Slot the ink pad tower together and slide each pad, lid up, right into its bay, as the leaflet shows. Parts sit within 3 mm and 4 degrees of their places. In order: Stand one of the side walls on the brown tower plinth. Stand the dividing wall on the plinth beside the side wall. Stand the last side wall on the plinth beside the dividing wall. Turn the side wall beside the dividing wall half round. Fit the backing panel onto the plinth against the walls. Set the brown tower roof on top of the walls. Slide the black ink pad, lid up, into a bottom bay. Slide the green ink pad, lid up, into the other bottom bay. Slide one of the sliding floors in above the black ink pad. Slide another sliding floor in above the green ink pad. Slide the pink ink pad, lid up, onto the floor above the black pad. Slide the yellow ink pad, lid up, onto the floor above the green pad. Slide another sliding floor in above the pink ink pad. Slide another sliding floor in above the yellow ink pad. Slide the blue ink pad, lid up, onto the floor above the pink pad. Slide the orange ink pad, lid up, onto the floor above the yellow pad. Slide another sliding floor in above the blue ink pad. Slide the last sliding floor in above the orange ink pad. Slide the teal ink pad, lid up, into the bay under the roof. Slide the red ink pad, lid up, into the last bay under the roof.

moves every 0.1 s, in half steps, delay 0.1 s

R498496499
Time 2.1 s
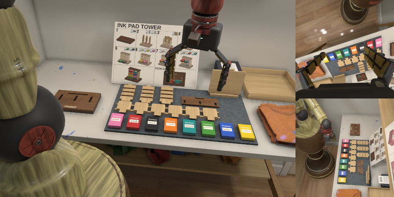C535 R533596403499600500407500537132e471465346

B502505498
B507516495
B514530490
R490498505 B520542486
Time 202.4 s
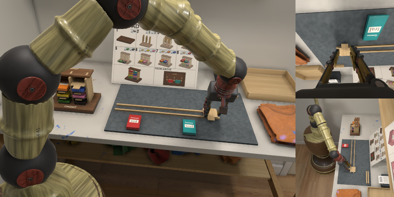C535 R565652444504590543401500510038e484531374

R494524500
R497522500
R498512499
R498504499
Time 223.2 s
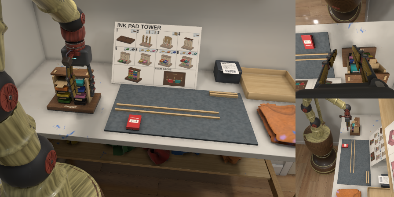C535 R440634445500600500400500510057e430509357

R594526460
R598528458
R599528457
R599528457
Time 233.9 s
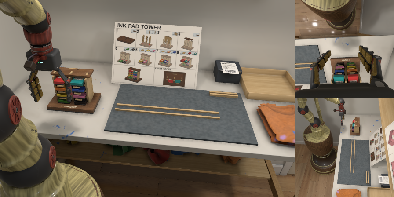C535 R417630430500600500400500510099e431509339

hold
hold
hold
hold
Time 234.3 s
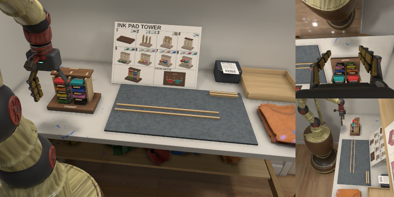C535 R417630430500600500400500510099e431509339

done
